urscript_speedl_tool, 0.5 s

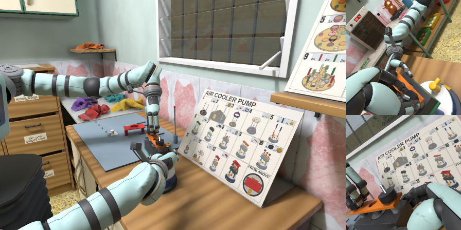R -44 333 617, -39 26 89, 92 0 40, 40, tips 12 15 104, 20 67 106, 4 68 106. L -71 286 700, -1 100 0, -24 0 97, 13, tips 23 -28 104, 18 -59 105, 3 -49 104. Base. Camera 464, 0 32 95, 100 1 0

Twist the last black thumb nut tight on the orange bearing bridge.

speedl(in_tool([-0.001, 0.001, 0.000, 0.00, 0.00, 0.00]), a=5) # right
rq_move(177) # right
set_thumb([0.000, 0.000, 0.000]) # right
set_index([0.000, 0.000, 0.000]) # right
set_middle([0.000, 0.000, 0.000]) # right
speedl(in_tool([-0.001, 0.000, 0.001, 0.00, -0.01, 0.61]), a=5) # left
rq_move(253) # left
set_thumb([-0.009, 0.001, -0.002]) # left
set_index([-0.001, 0.004, -0.002]) # left
set_middle([0.000, 0.000, 0.000]) # left
set_base([0.000, 0.000, 0.000])
